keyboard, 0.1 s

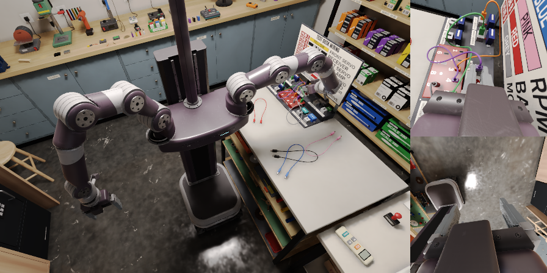R -472 856 324, 0 100 0, -93 0 -36, 94. L 543 888 1054, -19 63 75, 95 -8 31, 15. Base. Camera 978, -6 78 63, 100 8 0

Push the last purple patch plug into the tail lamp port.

L> a1 x15
